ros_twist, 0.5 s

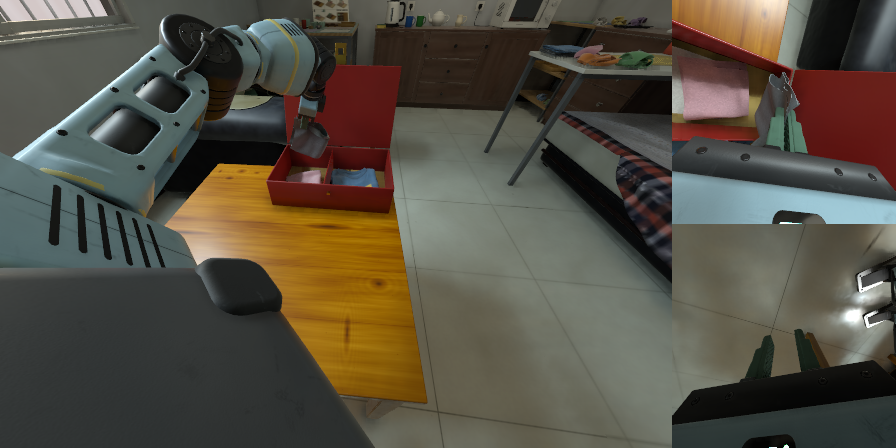R 423 -272 486, 2 6 -100, -96 26 0, 30. L 658 694 735, 7 51 -86, 64 64 43, 3. Base. Head 50 45. Camera 260 62 1016, 46 54 -71, 77 -64 0

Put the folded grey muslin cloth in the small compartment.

right_twist: {linear: {x: 0.000, y: 0.000, z: 0.000}, angular: {x: 0.00, y: 0.00, z: 0.00}}
right_gripper: {position: 0.030}
left_twist: {linear: {x: 0.008, y: 0.010, z: -0.062}, angular: {x: -0.03, y: -0.04, z: -0.03}}
left_gripper: {position: 0.000}
cmd_vel: {linear: {x: 0.000, y: 0.000}, angular: {z: 0.000}}
head: {pan: 0.00, tilt: 0.00}
